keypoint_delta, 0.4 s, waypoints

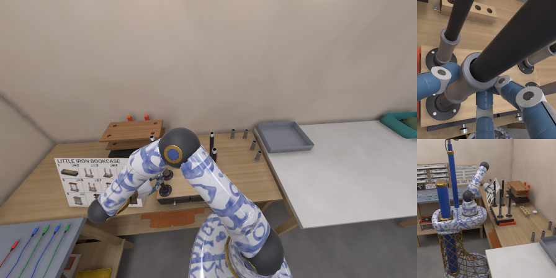R -231 590 329, 34 57 75, 92 -3 -39, 16, tips 0 -37 146, 4 2 148, -6 1 147. Base. Head -6 46. Camera 1609, 0 72 70, 100 0 0

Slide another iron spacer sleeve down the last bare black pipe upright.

R501578499491502503505502497t500515496i479488485m522491485 B500500500
